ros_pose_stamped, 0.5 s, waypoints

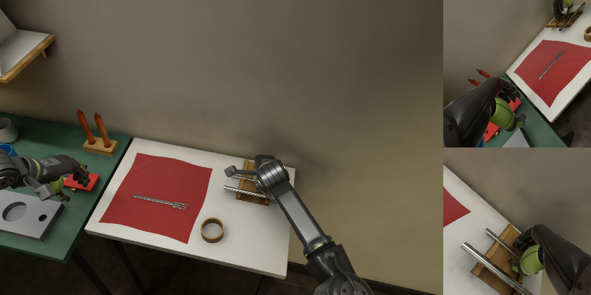R 695 -113 871, 7 1 -100, 99 15 7, 27, tips 15 26 125, 21 67 125, 4 68 125, -12 68 122, -28 71 110. L 461 336 972, -1 0 -100, -97 24 1, 40, tips 15 -20 124, 21 -74 126, 4 -75 125, -12 -75 122, -28 -77 109. Base. Camera 127 -118 1666, 63 14 -76, 26 -97 3
right_pose: {position: {x: 0.6951, y: -0.1126, z: 0.8708}, orientation: {x: 0.650, y: 0.759, z: 0.026, w: 0.024}}
right_gripper: {position: 0.0270}
right_thumb: {thumb_x: 0.0153, thumb_y: 0.0256, thumb_z: 0.1246}
right_index: {index_x: 0.0211, index_y: 0.0674, index_z: 0.1250}
right_middle: {middle_x: 0.0039, middle_y: 0.0678, middle_z: 0.1252}
right_ring: {ring_x: -0.0124, ring_y: 0.0682, ring_z: 0.1217}
right_little: {little_x: -0.0279, little_y: 0.0708, little_z: 0.1096}
left_pose: {position: {x: 0.4609, y: 0.3359, z: 0.9716}, orientation: {x: 0.615, y: -0.789, z: -0.002, w: 0.004}}
left_gripper: {position: 0.0400}
left_thumb: {thumb_x: 0.0147, thumb_y: -0.0195, thumb_z: 0.1243}
left_index: {index_x: 0.0209, index_y: -0.0743, index_z: 0.1256}
left_middle: {middle_x: 0.0041, middle_y: -0.0747, middle_z: 0.1249}
left_ring: {ring_x: -0.0124, ring_y: -0.0748, ring_z: 0.1217}
left_little: {little_x: -0.0275, little_y: -0.0767, little_z: 0.1090}
base: {forward: 0.0000, left: 0.0000, turn_left: 0.000}

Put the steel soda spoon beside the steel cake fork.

right_pose: {position: {x: 0.6957, y: -0.1127, z: 0.8708}, orientation: {x: 0.650, y: 0.759, z: 0.026, w: 0.024}}
right_gripper: {position: 0.0136}
right_thumb: {thumb_x: 0.0153, thumb_y: 0.0338, thumb_z: 0.1247}
right_index: {index_x: 0.0211, index_y: 0.0615, index_z: 0.1250}
right_middle: {middle_x: 0.0039, middle_y: 0.0605, middle_z: 0.1252}
right_ring: {ring_x: -0.0124, ring_y: 0.0608, ring_z: 0.1217}
right_little: {little_x: -0.0271, little_y: 0.0614, little_z: 0.1097}
left_pose: {position: {x: 0.4608, y: 0.3359, z: 0.9717}, orientation: {x: 0.615, y: -0.789, z: -0.002, w: 0.004}}
left_gripper: {position: 0.0403}
left_thumb: {thumb_x: 0.0147, thumb_y: -0.0192, thumb_z: 0.1243}
left_index: {index_x: 0.0209, index_y: -0.0747, index_z: 0.1249}
left_middle: {middle_x: 0.0041, middle_y: -0.0753, middle_z: 0.1242}
left_ring: {ring_x: -0.0125, ring_y: -0.0746, ring_z: 0.1217}
left_little: {little_x: -0.0274, little_y: -0.0766, little_z: 0.1090}
base: {forward: 0.0001, left: 0.0000, turn_left: 0.000}
